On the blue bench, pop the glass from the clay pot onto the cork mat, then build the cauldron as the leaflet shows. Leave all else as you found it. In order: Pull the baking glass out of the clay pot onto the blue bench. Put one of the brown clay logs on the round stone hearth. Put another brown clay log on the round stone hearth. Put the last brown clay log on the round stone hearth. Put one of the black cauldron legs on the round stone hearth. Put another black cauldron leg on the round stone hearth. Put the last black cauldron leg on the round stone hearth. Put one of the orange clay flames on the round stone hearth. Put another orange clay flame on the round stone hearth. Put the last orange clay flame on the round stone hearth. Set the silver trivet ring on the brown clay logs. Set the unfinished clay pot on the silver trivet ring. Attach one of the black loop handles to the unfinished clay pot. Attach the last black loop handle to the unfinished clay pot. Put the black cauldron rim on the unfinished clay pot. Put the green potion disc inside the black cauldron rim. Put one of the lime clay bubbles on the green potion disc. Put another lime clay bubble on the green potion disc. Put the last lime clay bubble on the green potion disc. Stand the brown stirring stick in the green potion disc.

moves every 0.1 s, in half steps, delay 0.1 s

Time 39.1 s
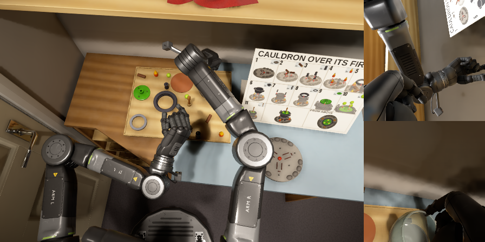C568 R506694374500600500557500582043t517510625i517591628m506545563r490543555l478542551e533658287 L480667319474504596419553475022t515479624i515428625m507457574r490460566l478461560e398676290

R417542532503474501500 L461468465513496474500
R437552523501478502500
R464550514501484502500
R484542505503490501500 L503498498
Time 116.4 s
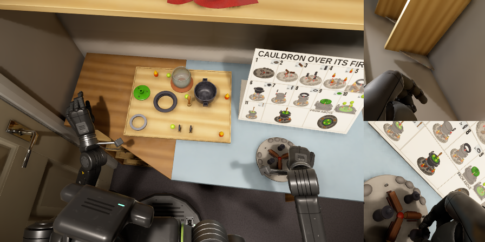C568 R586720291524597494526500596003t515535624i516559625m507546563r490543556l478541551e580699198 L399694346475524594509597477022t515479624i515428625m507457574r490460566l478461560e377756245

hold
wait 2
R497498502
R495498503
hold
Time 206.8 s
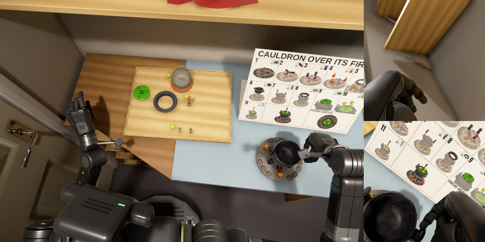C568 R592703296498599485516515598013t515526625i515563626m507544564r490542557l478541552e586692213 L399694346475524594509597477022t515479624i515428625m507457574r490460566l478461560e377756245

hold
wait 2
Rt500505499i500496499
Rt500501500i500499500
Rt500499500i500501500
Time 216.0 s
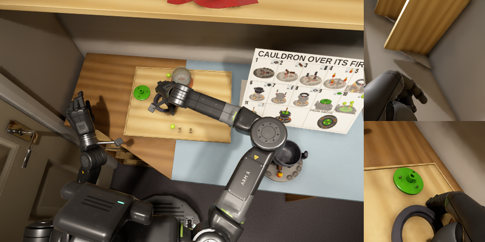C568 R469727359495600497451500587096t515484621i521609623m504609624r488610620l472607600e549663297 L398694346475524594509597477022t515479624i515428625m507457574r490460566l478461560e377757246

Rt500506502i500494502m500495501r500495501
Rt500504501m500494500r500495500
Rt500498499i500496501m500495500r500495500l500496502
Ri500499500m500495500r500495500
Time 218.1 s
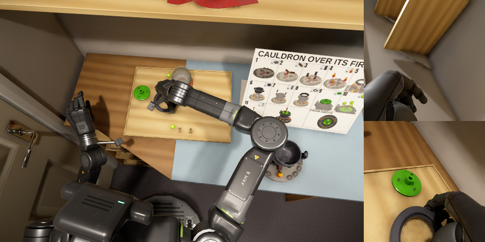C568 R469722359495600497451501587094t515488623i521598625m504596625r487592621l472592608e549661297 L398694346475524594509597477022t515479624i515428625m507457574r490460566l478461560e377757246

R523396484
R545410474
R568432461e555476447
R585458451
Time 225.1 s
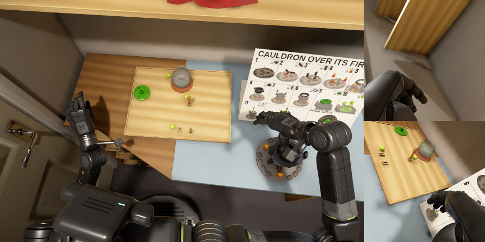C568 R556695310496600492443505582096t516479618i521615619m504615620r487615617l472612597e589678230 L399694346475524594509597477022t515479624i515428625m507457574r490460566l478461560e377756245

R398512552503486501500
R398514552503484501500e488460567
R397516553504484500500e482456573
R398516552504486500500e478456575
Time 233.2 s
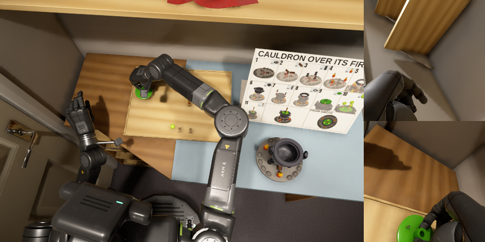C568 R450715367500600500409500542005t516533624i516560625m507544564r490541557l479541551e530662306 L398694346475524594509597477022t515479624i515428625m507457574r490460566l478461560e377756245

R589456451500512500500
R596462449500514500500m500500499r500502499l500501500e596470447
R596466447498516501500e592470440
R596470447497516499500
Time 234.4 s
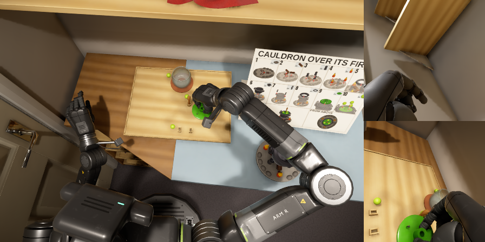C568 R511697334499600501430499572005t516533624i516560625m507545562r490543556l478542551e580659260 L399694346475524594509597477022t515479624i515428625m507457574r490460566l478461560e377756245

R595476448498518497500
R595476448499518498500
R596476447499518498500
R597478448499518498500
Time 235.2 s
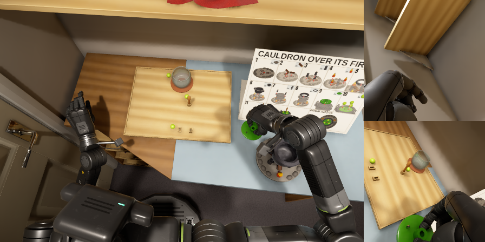C568 R550690313499600501449499586005t516533624i516560625m507545562r490543556l478542551e589676231 L399694346475524594509597477022t515479624i515428625m507457574r490460566l478461560e377756245

R601496446499514498500e495550455
R597504448499512498500e493550460
R585516455497512499500e492548466
R567530464497510499500e491536468
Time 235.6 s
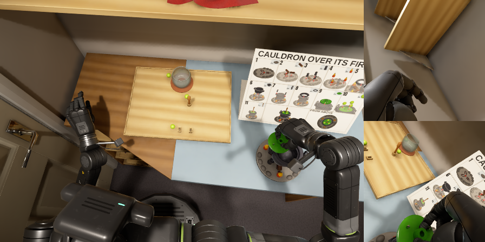C568 R570690302499600501459499591005t516533624i516560625m507545562r490543556l478542551e588687221 L399694346475524594509597477022t515479624i515428625m507457574r490460566l478461560e377756245

R543536478499506498500
R523534487499504498500
R507520496499502498500
R500508500
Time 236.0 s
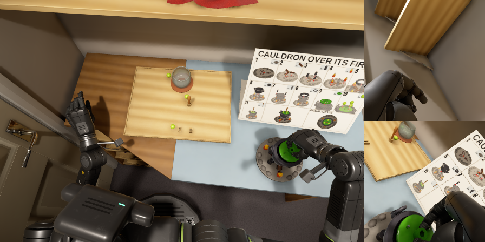C568 R579698297500600500463500593005t516533624i516560625m507545562r490543556l478542551e586694214 L399694346475524594509597477022t515479624i515428625m507457574r490460566l478461560e377756245

hold
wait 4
R495496503
hold
R496498500
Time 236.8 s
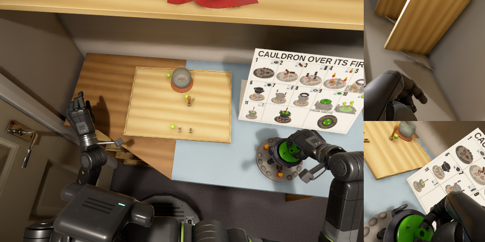C568 R578698298500600500463500593005t516533624i516560625m507545562r490543556l478542551e586694214 L399694346475524594509597477022t515479624i515428625m507457574r490460566l478461560e377756245

hold
hold
R498498501
R498502501496498500500
R498504501494496501500
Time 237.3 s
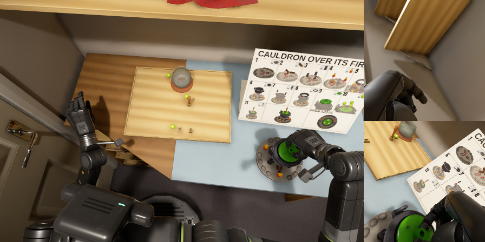C568 R578698298500600500463500593005t516533624i516560625m507545562r490543556l478542551e586694214 L399694346475524594509597477022t515479624i515428625m507457574r490460566l478461560e377756245

R498506501
R498506501498500501500
R498506501
R498506501
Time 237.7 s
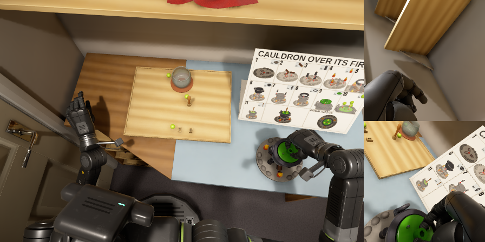C568 R578700298499600497462502592005t516533624i516560625m507545562r490543556l478542551e586693214 L399694346475524594509597477022t515479624i515428625m507457574r490460566l478461560e377756245

R497504499
R497504499t500508498i501492498
Rt500502499i500498499
Rt500499500i500501500
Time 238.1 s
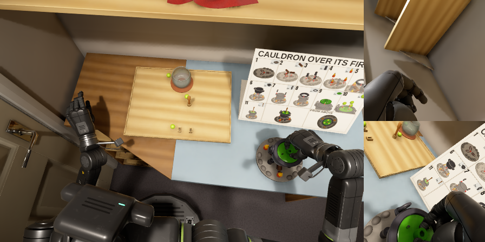C568 R578701298499600497462502592005t515532624i515561625m507545562r490543556l478542551e586694214 L399694346475524594509597477022t515479624i515428625m507457574r490460566l478461560e377756245

Rt500499500i500501500
Rt500498500i500502500
Rt500498500i500502500
Rt500494500i500506500m500500502r500499502l500499501
Rt500494500i500506500m500499505r500497503l500498503
Ri500505500m500499508r500497504l501498506
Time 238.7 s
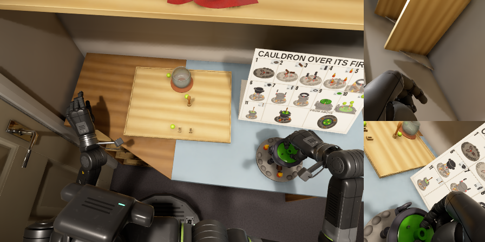C568 R578701298499600497462502592013t515527624i515566625m507544564r490542557l478541552e586694214 L399694346475524594509597477022t515479624i515428625m507457574r490460566l478461560e377756245

Rm500499507r500499506l500499504
Rm500500506r500500505l500500502
Rm500500502r500500504l500500502
Rm499500502
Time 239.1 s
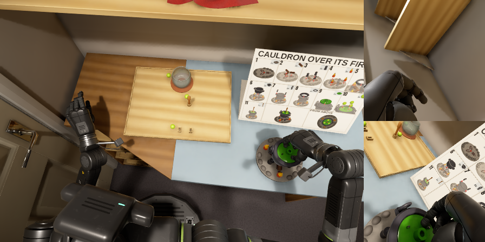C568 R578701298499600497462502592017t515524624i516569625m507543572r490540564l478540556e586694214 L399694346475524594509597477022t515479624i515428625m507457574r490460566l478461560e377756245

Rr500500502
Rl501500501
R498494501
R498478501
R490462503l500499501
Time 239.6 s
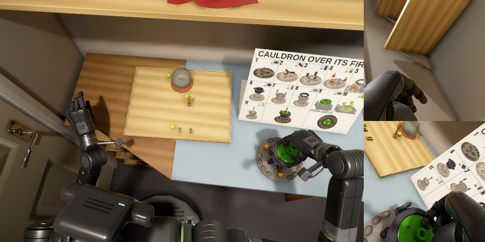C568 R578701298499600497462502592017t515524624i516570625m506543574r490540566l479540559e586694214 L399694346475524594509597477022t515479624i515428625m507457574r490460566l478461560e377756245

R468456512
R440464521t500501500
R417482527t500505499i500496499r500500499l500500499
R402500531502500499500t500501500i499500500r500500501l501500500e504482528
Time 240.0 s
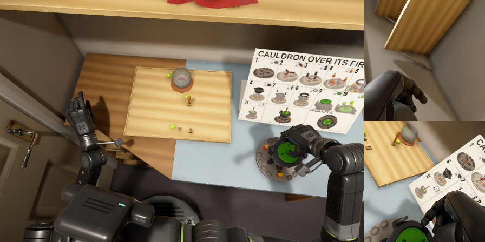C568 R572694300499600497462502592017t515524624i516570625m506543574r490540566l478539559e587689218 L399694346475524594509597477022t515479624i515428625m507457574r490460566l478461560e377756245

R396514532t500504499i500497499r500500499
R397518534t501507499i501493499m500500498r500500497l500501498
R398524531t500498500i500500501m500501501r500501500l500500501
R398524531i499503501r500500501l500500501
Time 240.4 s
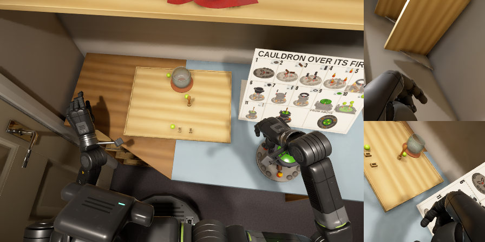C568 R551696307500600497462502592010t515529623i516566624m506543573r490540565l479539559e589683224 L399694346475524594509597477022t515479624i515428625m507457574r490460566l478461560e377757246

R398526531503500501500
R398528531
R400528530
R400528530e482446577
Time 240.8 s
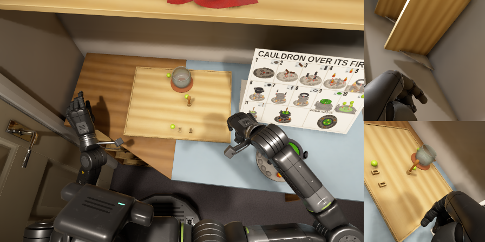C568 R530702314500600498462502592016t515525624i515569625m506544574r490540566l479539560e588674236 L399694346475524594509597477022t515479624i515428625m507457574r490460566l478461560e377757246

R400528530503502501500e476444583
R401528532e467446591
R401530529e455454598
R401530532e448454597
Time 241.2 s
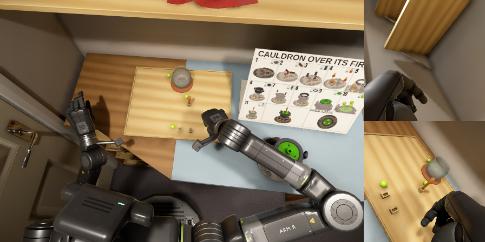C568 R507709321500600499462501593017t515525624i515569625m506544574r490540566l479539560e581660259 L399694346475524594509597477022t515479624i515428625m507457574r490460566l478461560e377756245

R401530532503500501500
R404530530
R416526526
R430524519
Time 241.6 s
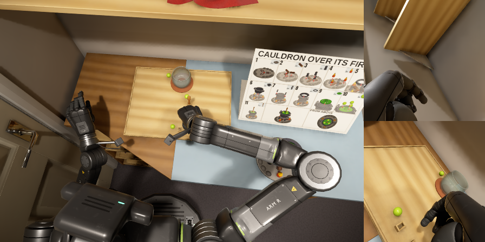C568 R489715327500600499462501593017t515525624i515569625m506544574r490540566l479539560e571655275 L399694346475524594509597477022t515479624i515428625m507457574r490460566l478461560e377757246

R452518514
R468512509
R485506502
hold
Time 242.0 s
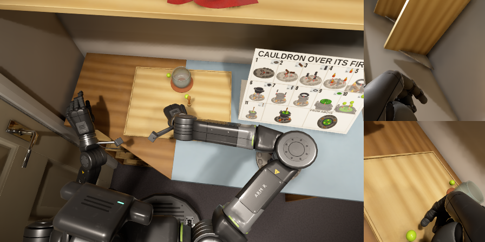C568 R477720331500600499462501593017t515525624i515569625m506544574r490540566l479539560e561655286 L398694346475524594509597477022t515479624i515428625m507457574r490460566l478461560e377757246

R501498497502500499500
hold
hold
hold
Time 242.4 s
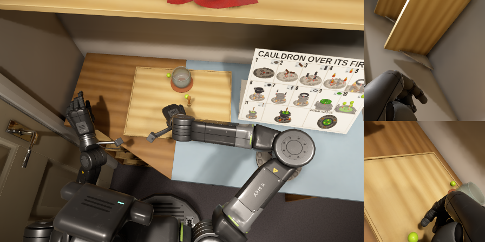C568 R477720331500600500462500593017t515525624i515569625m506544574r490540566l479539560e561655286 L398694346475524594509597477022t515479624i515428625m507457574r490460566l478461560e377757246

hold
hold
R501498497
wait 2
R501500497
R501514497
R500528496e501510506
R500528496e500510504
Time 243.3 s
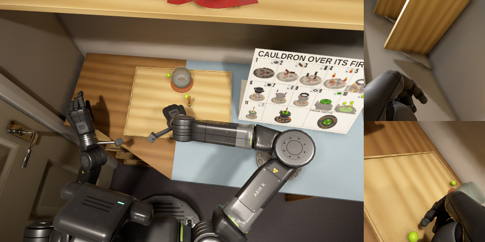C568 R477722331500600500462500593017t515525624i515569625m506544574r490540566l479539560e561656287 L398694346475524594509597477022t515479624i515428625m507457574r490460566l478461560e377757246

R501518497501500502500e501508502
R499510498
hold
hold
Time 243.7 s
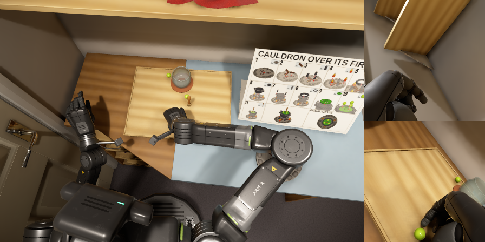C568 R477726331500600500462500593017t515525624i515569625m506544574r490540566l479539560e561658287 L398694346475524594509597477022t515479624i515428625m507457574r490460566l478461560e377757246

Rt500502501i500497500
R501498497t500504501i500495500
Rt500505500i500495500
Rt500506500i500494500
Rt500505500i500494500
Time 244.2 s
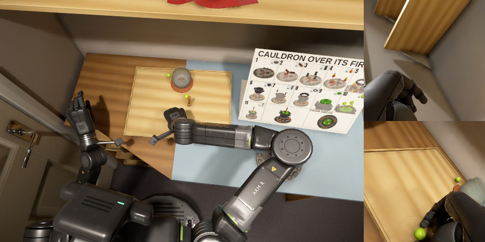C568 R477726331500600500462500593010t515529625i515564626m506544574r490540566l479539560e561658287 L398694346475524594509597477022t515479624i515428625m507457574r490460566l478461560e377757246

R499498498t500505500i501494500
Rt500503499i500496499
Rt500507497i501493497m500500498r500500498l500500498
Rt501512496i502489496m500500497r500500497l501500497
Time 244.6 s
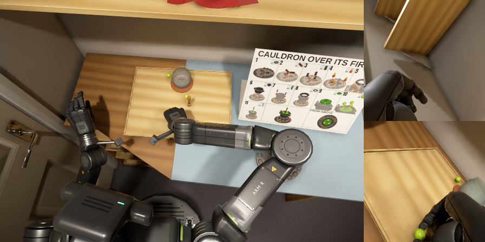C568 R477726331500600500462500593007t515531625i516561626m506544574r490540566l479539560e561658287 L398694346475524594509597477022t515479624i515428625m507457574r490460566l478461560e377757246

Rr500500497
Ri501489497m500500497r500500497l501501497
Rm500500497r500500497
Rm500500497r500500497l500500498
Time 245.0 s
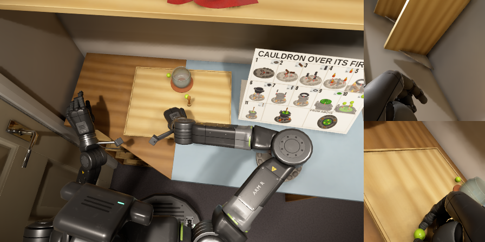C568 R477726331500600500462500593006t515532624i516561625m506544571r490540562l479539556e561658287 L398694346475524594509597477022t515479624i515428625m507457574r490460566l478461560e377757246

Ri502489496m500500497r500500497l500500498
hold
Rm500500497r500501497l500501498
R499488498
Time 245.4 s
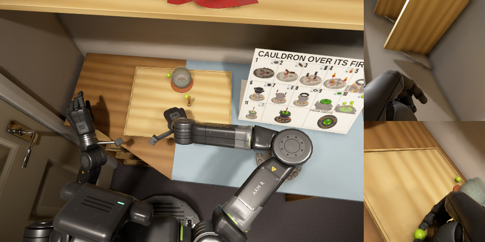C568 R477726331500600500462500593006t515531624i516560625m506545568r490540559l479540553e561658287 L398694346475524594509597477022t515479624i515428625m507457574r490460566l478461560e377757246

R504476495t501512497m500500497l500501498
R533466485i501490497m500500497r499501499
R566462474
R588458468
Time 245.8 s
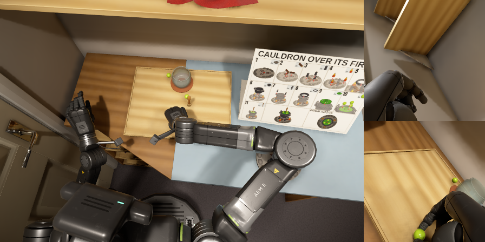C568 R480722329500600500462500593006t515531624i516560625m506545564r490541557l478541551e564656284 L398694346475524594509597477022t515479624i515428625m507457574r490460566l478461560e377757246

R597458465r500502499l500501500e576514396
R601458463e568524389
R599460464e561536386
R599462464
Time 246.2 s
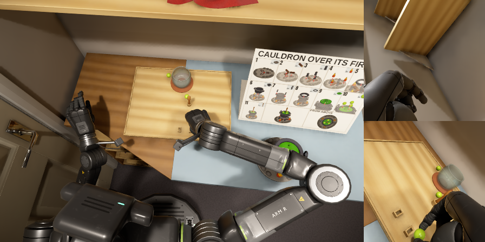C568 R500714322499600501463499593006t515532624i515561626m506545563r490543556l478542551e580660262 L399694346475524594509597477022t515479624i515428625m507457574r490460566l478461560e377756245

R601462463
R601460463
R602460464
R602460464
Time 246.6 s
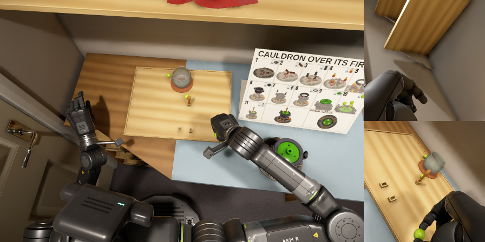C568 R522706314499600501462499593006t515532624i515561626m506545563r490543556l478542551e588672239 L399694346475524594509597477022t515479624i515428625m507457574r490460566l478461560e377756245

R604462463
R604464463e496554445
R604468463e494550457
R604472463e492538466
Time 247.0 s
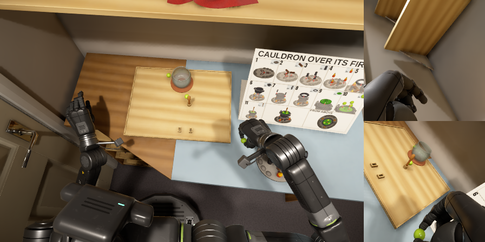C568 R546697305499600501462498593006t515532624i515561626m506545563r490543556l478542551e588687221 L399694346475524594509597477022t515479624i515428625m507457574r490460566l478461560e377757245

R604476463e492532470
R595486468e492526479
R581500472
R553512483
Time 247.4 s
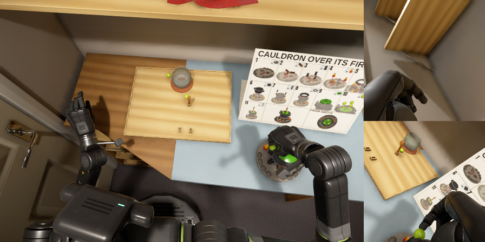C568 R567694298499600501462499593006t515532624i515561626m506545563r490543556l478542551e586694215 L399694346475524594509597477022t515479624i515428625m507457574r490460566l478461560e377756245

R527520491
R510514497
hold
R498498501499500498500
